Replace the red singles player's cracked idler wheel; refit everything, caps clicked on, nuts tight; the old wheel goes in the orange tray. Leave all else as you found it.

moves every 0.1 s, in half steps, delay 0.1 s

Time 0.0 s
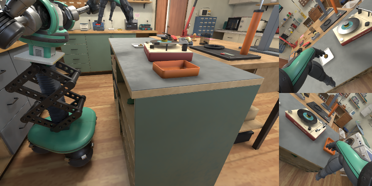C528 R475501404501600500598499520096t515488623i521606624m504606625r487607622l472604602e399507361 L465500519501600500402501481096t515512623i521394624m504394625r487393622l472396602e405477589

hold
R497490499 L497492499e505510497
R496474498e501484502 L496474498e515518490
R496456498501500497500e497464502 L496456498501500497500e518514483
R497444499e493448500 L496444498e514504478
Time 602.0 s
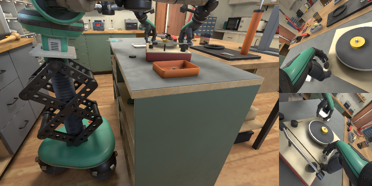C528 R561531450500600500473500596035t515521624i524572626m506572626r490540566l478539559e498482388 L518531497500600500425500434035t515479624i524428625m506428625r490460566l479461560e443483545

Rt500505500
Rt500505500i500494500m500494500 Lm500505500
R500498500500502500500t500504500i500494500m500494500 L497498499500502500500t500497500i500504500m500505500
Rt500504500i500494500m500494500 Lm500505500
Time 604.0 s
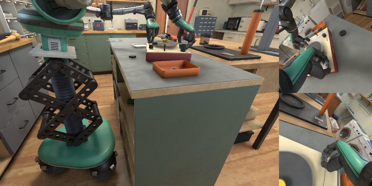C528 R561531450500600501595500470017t513530624i524562625m506561625r490542557l478541552e495474379 L518531497500600500486500599017t517470624i524438625m507438625r491459558l479460553e438490551

R501498504497542499500t507528489r500501499l500500499 L501496497498542501500
R499498503 L499496498500512500500
R499498503500502500500 L499496498t499474490r500499499l500499499
hold
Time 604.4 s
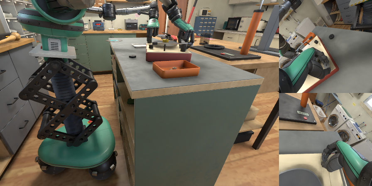C528 R561531450500600500583500444016t513530624i524562625m506561625r490543556l478542551e498475388 L518531497500600499514501599017t517470624i524439625m507438625r490458557l478459552e445489541

Rt507527490i498486495 Lt499475491i498511496
R499498503500498500500t504513497i499493498m500494498 L499496498503498501500t499488496i499506498m499506497
R501500502500494500500t500499500i499500500m500500501 L502498499503494501500t500501500i500499500m500500501r500501501l500501501
R501500502500486500500i499501500m500501500 L502498499500486500500m500499500
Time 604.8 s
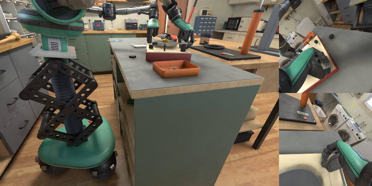C528 R561531450500600500583500444018t513529624i524562626m506561625r490543556l478542551e498475388 L518531497500600500513500599018t517471624i524438625m506438625r490458556l478458551e445489541

R501500502498476501500t500499500i500502500m500502500 L500498500500478500500t500501500i500498500m501498500
R501500502498452501500t500499499i500502499m500502499 L499496503502454499500t500501500i500498500m500498500e466500550
R500500500501422502500t500498500i500503500m500503500e480496436 L499490503502422499500t500502500i500497500m500497500
R497500499503402501500t501493500i500508500m500509500r500498503l500499501 L498488501500402500500t499506500i500491500m500493500r500500503l501501502
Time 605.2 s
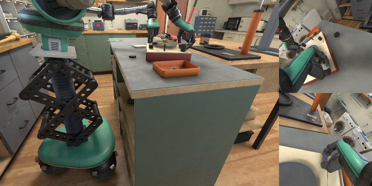C528 R562531450500600499595500468023t513526624i524564625m506564625r490543556l478542551e497475384 L518531497500600501488499599024t517474624i524435626m507435626r490459557l478459552e442490546

R496498498503396501500t502493500m500509500r500498506l501498505 L497494499500396500500t499504500i500491500l501501504
R499498498502400499500t502497500m500505500r500498506l501499504 L499498498500398500500t499503500i500495500r500501503l500501503e457468547
R502500499502404499500r500500503l500499503 L500500500499404498500r500501505l500500502
R502500499503406501500r500500502l501498503 L500502500499406498500t499500500i500502500l500500502e486480512
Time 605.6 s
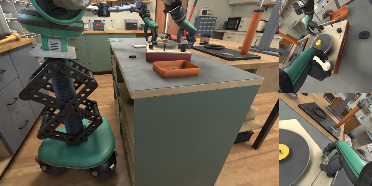C528 R561531450500600499592500538037t514520624i524572625m506572625r490540562l478540555e492476370 L518529497500600501425499566035t516478624i524427626m507429626r490460561l478461555e431486559

R502498499503408501500r500500502 L499506498500408500500i500501500r500499503
R500496500503410501500t500501500r500500502l501499502 L499508498500410500500r500500502l500500502
R500500500503410501500r500500502l500500501 L500510500500408500500r500500502
R503498501502406499500r500500502l500501501 L503502501502404499500l501500502
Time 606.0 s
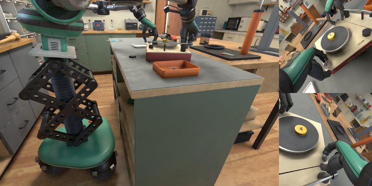C528 R561531450500600499550501587035t515521624i524572625m506572626r490540564l479538558e491479368 L517531497500600500400500508035t515478624i524428626m507429626r490460565l478460558e431482559

R502500499502400499500 L502500499503400501500
R500500500500396500500l500501501e537510596 L500498500503396501500e558492432
R497498502502420499500 L498498501500418500500e545486442
R498496504502460499500l500500501 L498498501503458501500
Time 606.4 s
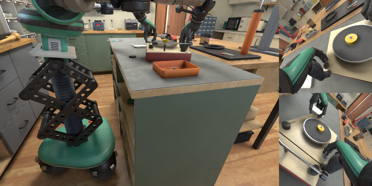C528 R561531450500600500482500598035t515522624i524572625m506572626r490540566l479539559e497484382 L518531497501600500419500442035t515478624i524428626m507429626r490460566l479461559e440481549

L498498501501488502500
hold
hold
hold
